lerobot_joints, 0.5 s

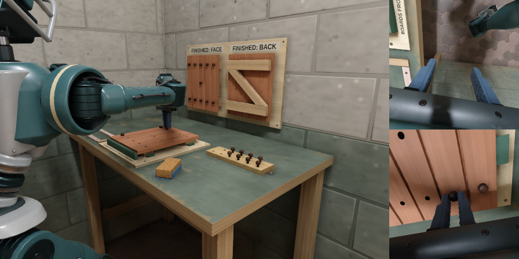R joints 87 25 -80 59 -97 96 -116, 597 -193 68, 0 0 -100, 50 87 0, 14. L joints 91 37 -77 131 -81 100 -32, 303 104 116, 1 0 -100, -80 61 0, 61. Torso joints 309. Base. Camera -481 -709 361, 91 32 -26, 33 -94 -1
{"right_j1.pos": 86.5, "right_j2.pos": 25.1, "right_j3.pos": -80.4, "right_j4.pos": 59.4, "right_j5.pos": -96.8, "right_j6.pos": 95.5, "right_j7.pos": -116.3, "right_grip.pos": 13, "left_j1.pos": 90.8, "left_j2.pos": 36.7, "left_j3.pos": -77.4, "left_j4.pos": 131.3, "left_j5.pos": -81.2, "left_j6.pos": 99.7, "left_j7.pos": -31.9, "left_grip.pos": 55, "t1.pos": 308.7, "forward.pos": 0.0, "left.pos": 0.0, "turn_left.pos": 0.0}

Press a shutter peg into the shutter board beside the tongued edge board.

{"right_j1.pos": 84.9, "right_j2.pos": 25.0, "right_j3.pos": -81.0, "right_j4.pos": 59.1, "right_j5.pos": -97.3, "right_j6.pos": 93.8, "right_j7.pos": -116.6, "right_grip.pos": 0, "left_j1.pos": 90.8, "left_j2.pos": 36.6, "left_j3.pos": -77.4, "left_j4.pos": 131.0, "left_j5.pos": -81.2, "left_j6.pos": 99.7, "left_j7.pos": -32.1, "left_grip.pos": 55, "t1.pos": 308.0, "forward.pos": 0.0, "left.pos": 0.0, "turn_left.pos": 0.0}
